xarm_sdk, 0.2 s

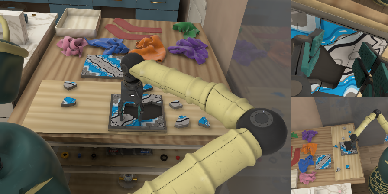R 584 53 882, 1 1 -100, -68 74 0, 59. Base. Camera -63 -492 1615, 64 47 -60, 63 -77 6
arm.set_servo_cartesian([584.4, 53.4, 881.8, 179.9, 0.8, -137.3])
arm.set_gripper_position(451)
base.move(0.0, 0.0, 0.0)

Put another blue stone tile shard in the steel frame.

arm.set_servo_cartesian([595.5, 41.3, 895.6, 179.9, 0.8, -139.3])
